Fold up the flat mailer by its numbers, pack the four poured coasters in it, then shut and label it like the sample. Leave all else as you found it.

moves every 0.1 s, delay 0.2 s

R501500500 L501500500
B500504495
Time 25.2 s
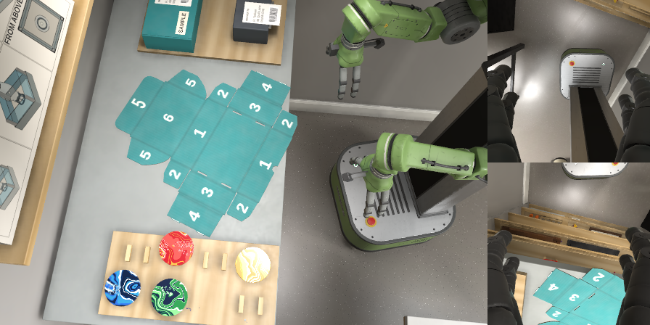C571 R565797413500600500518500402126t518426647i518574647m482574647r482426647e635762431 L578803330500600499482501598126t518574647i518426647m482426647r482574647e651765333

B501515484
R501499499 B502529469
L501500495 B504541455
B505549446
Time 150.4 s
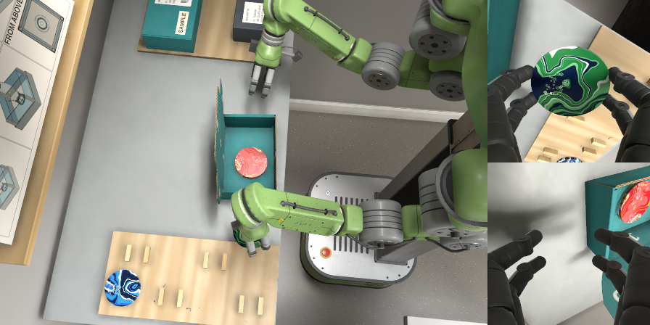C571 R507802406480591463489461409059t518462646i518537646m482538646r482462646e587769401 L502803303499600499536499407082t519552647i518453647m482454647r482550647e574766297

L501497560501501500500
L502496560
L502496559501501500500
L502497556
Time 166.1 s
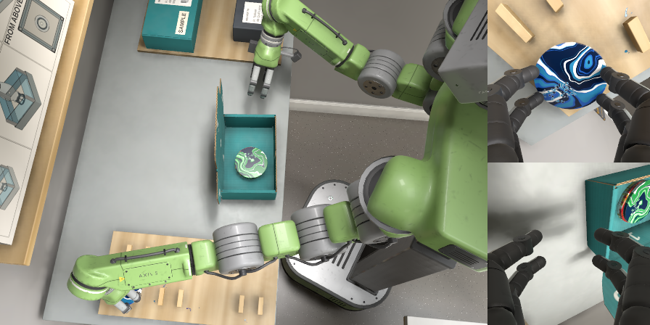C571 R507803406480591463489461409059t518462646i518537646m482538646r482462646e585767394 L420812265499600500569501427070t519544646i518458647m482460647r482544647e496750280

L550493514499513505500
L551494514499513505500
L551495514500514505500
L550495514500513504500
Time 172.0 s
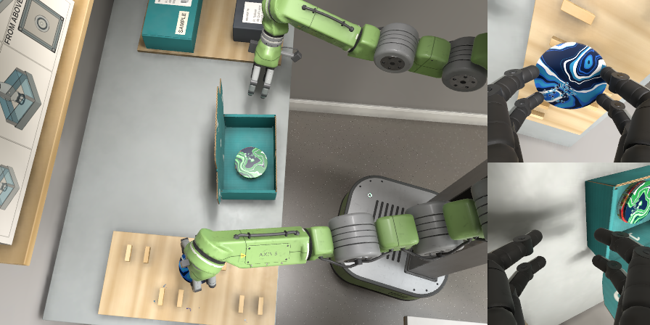C571 R507803406480591463489461409059t518462646i518537646m482538646r482462646e593756406 L467804278480598502530508405070t519544646i518458647m482460647r482544647e557752286

R495499504 L489498505500501500500 B491494506
R495499504500501501500 L490499505500501500500 B491494505
R495499504 L491498505500501501500 B492495505
R496499503500501500500 L492498505500501501500 B493496505
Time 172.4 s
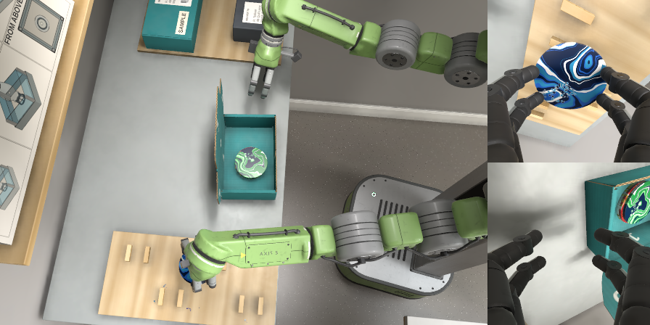C571 R507803405481591463489461409059t518462646i518537646m482538646r482462646e593754408 L468804278480598502530508405070t519544646i518458647m482460647r482544647e557747286

R497498503500502500500 L493498504 B494496505
R497499502 L494498503500501500500 B494497504
R498499502 L496498503 B495497503
R499499502 L497498503 B496498502
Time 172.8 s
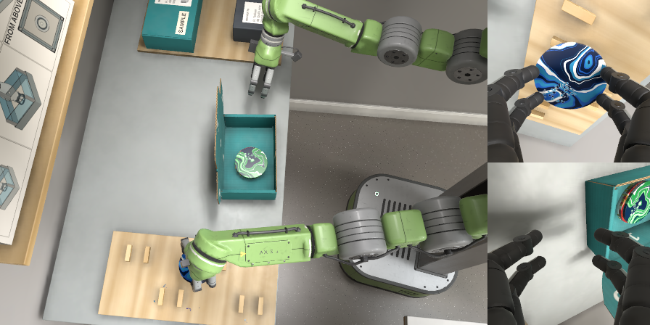C571 R507803406480591463489460409059t518462646i518537646m482538646r482462646e594753408 L467804278479598502530508405070t519544646i518458647m482460647r482544647e558743286

R500500502 L498499502 B497498502
R500500501 L499498502500501501500e496499501 B498498502
R500499500 L501498501e498501501
L502499501e498499501
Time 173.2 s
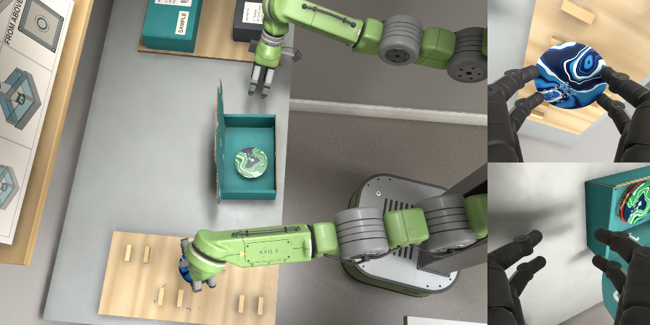C571 R507803406480591463489460409059t518462646i518537646m482538646r482462646e594752409 L467804278480598502530508405070t519544646i518458647m482460647r482544647e558740286

Le496497500
hold
hold
R502499501
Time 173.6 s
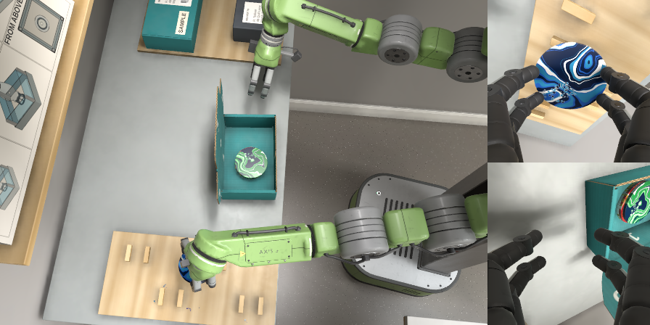C571 R507803406480591463489460409059t518462646i518537646m482538646r482462646e594752409 L467804278479598502529508405070t519544646i518458647m482460647r482544647e558740286

hold
hold
L502498501
hold
hold
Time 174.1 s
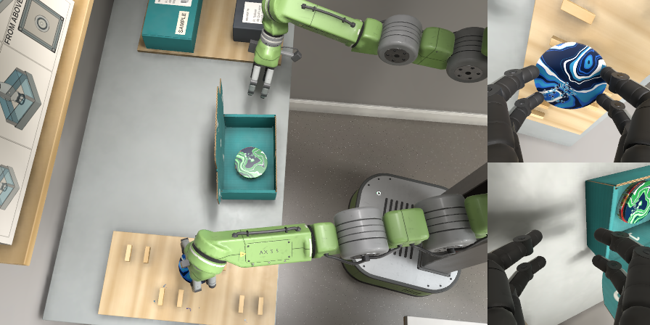C571 R507803406480591463489460409059t518462646i518537646m482538646r482462646e594752409 L467804278479598502529508405070t519544646i518458647m482460647r482544647e558741286

L512497506
L523495512500500499500
L535494518500500498500
L544492523500500498500
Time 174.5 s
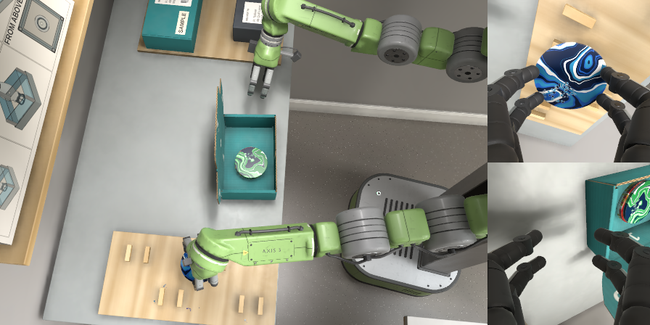C571 R507803406481591463489460409059t518462646i518537646m482538646r482462646e594752409 L470804280479598502530508405070t519544646i518458647m482460647r482544647e559743286

L550493526500501497500
L551492529500501496500
L545493535500500496500
L536495543500500495500
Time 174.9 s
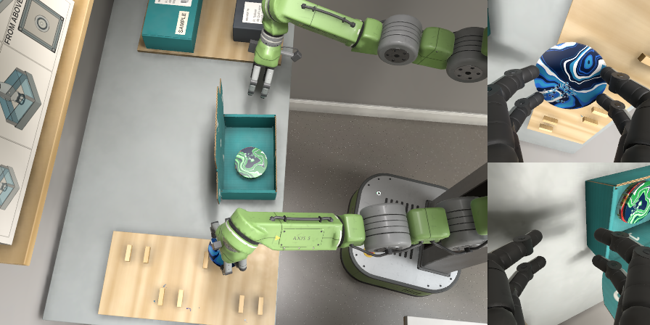C571 R507803406481591463489460409059t518462646i518537646m482538646r482462646e594752409 L489801290482598502529507405070t519544646i518458647m482460647r482544647e574753291

L522497551500500494500
L509498557500500494500
L502498560500501495500
L501499559500501495500
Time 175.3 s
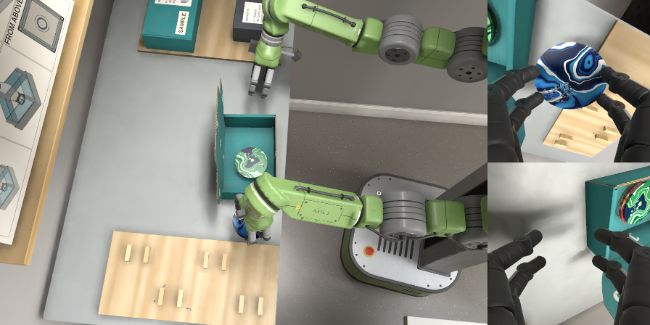C571 R507803406480591463489460409059t518462646i518537646m482538646r482462646e594752409 L501799309488599501530505405070t519544646i518458647m482460647r482544647e584755299

L501498558500500496500
L502498557500500496500
L502498553500500496500
L502500548500500497500
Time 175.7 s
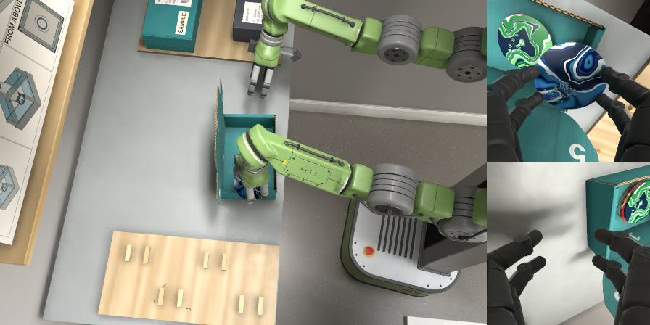C571 R507803406480591463489460409059t518462646i518537646m482538646r482462646e594752409 L501799335495600500530502405070t519544646i518458647m482460647r482544647e579749311

L501506533
L501511518501501499500
L502507506
hold
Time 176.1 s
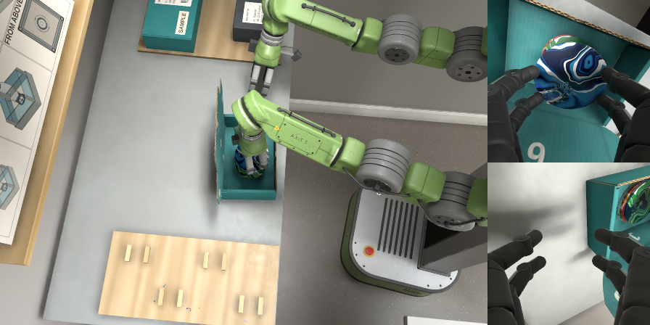C571 R507803406480591463489460409059t518462646i518537646m482538646r482462646e594752409 L501801353499600499530499405070t519544646i518458647m482460647r482544647e573743322

L501499498
hold
hold
hold
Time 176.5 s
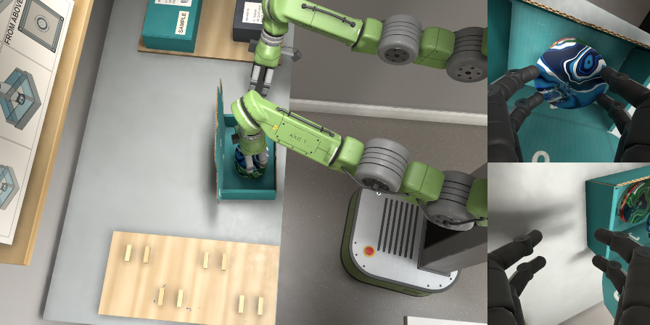C571 R507803406480591463489460409059t518462646i518537646m482538646r482462646e594752409 L501803354500600500529500404070t519544646i518458647m482460647r482544647e573743323

hold
hold
L501499498
hold
hold
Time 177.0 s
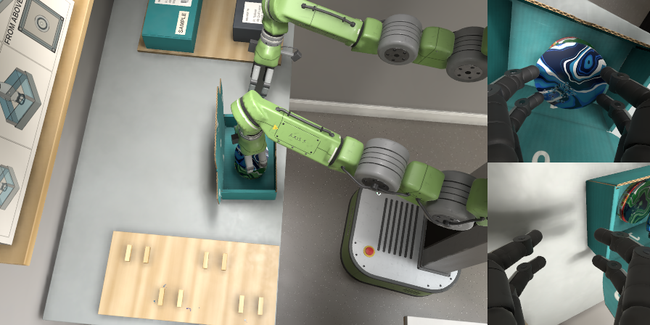C571 R507803406480591463489460409059t518462646i518537646m482538646r482462646e594752409 L501803354500600500529500404070t519544646i518458647m482460647r482544647e573743323

hold
L502508499
L502517499
L502523499
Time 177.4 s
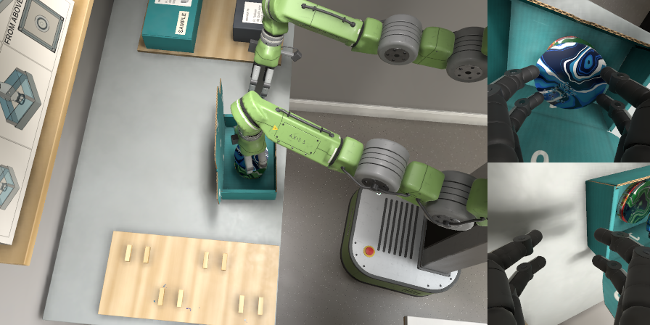C571 R507803406480591463489460409059t518462646i518537646m482538646r482462646e594752409 L501803354500600500529500404070t519544646i518458647m482460647r482544647e572743323

L502523499
L502519499
L502513499
hold
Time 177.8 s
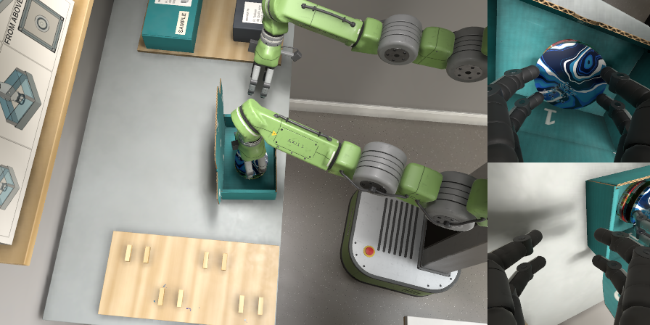C571 R507803406480591463489460409059t518462646i518537646m482538646r482462646e594752409 L501813354500600500529500404070t519544646i518458647m482460647r482544647e573748322

L501501499
hold
hold
L502500500i500520497m500522496
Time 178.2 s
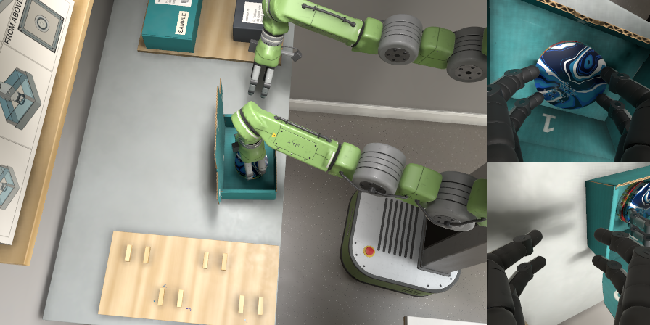C571 R507803406480591463489460409059t518462646i518537646m482538646r482462646e594752409 L501816354500600500529500404070t519544646i518458647m482460647r482544647e573749323

L502499500t499495500i500512499m500513499r500484499
Lt499506501i500496501m500495501r500501501
L501498499t500513500i500485500m500483500r500512500
Lt500515500i500482500m500480500r500514500
L502497499t500511499i500487499m500485499r500515499
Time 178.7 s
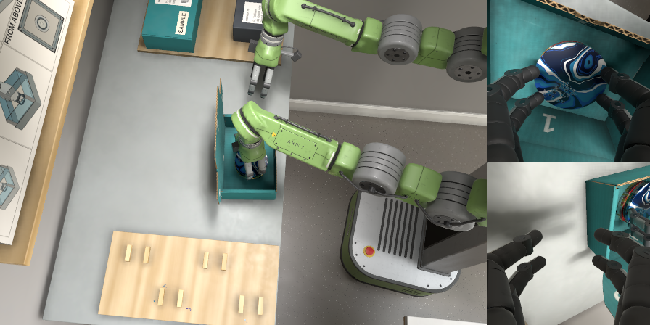C571 R507803406480591463489460409059t518462646i518537646m482538646r482462646e594752409 L501815354500600500529500404070t519544647i518458647m482461647r482545647e573749323

L502489499t500504500m500494499r500506499
L502481499
L505472499t500499500r500499500
L509466499
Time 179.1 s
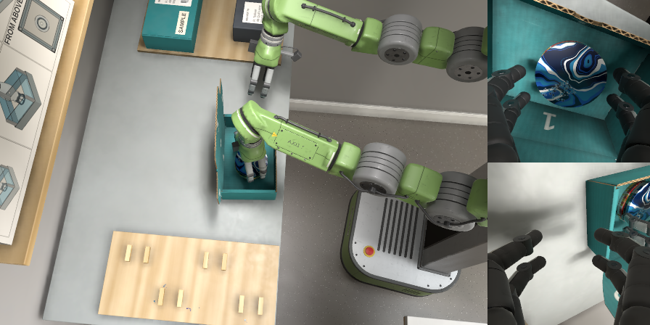C571 R507803406480591463489460409059t518462646i518537646m482538646r482462646e594752409 L501814354500600500529500404101t518559647i518442647m482442647r482559647e573748322

L510469499
L510477499
L506487500
Le497512501
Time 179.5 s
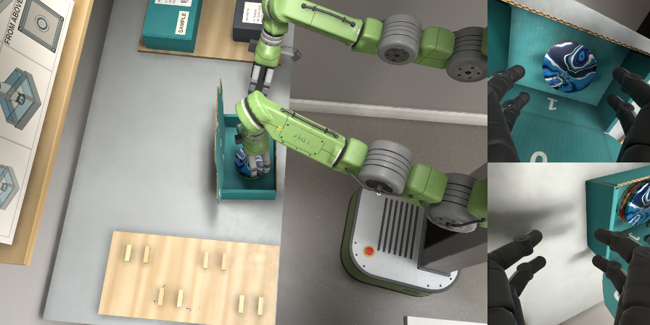C571 R507803406480591463489460409059t518462646i518537646m482538646r482462646e594752409 L504801354499600500529501404100t518558647i518442647m482442647r482558647e575743322

hold
hold
hold
R504500496499500499500t500497500i500503500m500503500r500497500 L502492499503495502500t500498500i500503500m500503500r500497500
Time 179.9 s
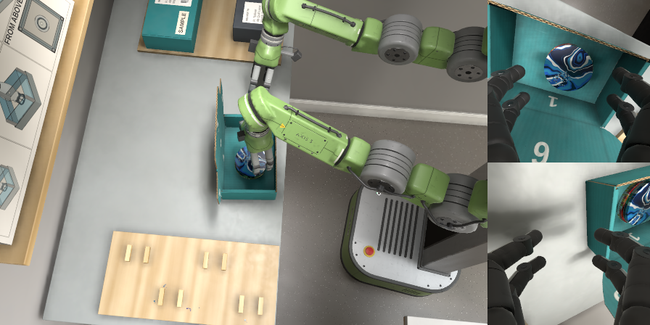C571 R507803406480591463489460409059t518462646i518537646m482538646r482462646e594752409 L505798354500600500529500404100t518558647i518442647m482442647r482558647e576744322

R506502493499501497500t500491500i500509500m500508500r500492500 L501484499507489505500t500492500i500509500m500508500r500491500
R509504489498501496500t500486500i500514500m500514500r500487500 L499476499511484508500t500489500i500512500m500512500r500488500
R510506486497501495500t500488500i500513500m500513500r500488500 L498472498514481510500t500490500i500512500m500512500r500488500
R511509485497502494500 L499469499515480511500t500494500i500512500m500512500r500488500
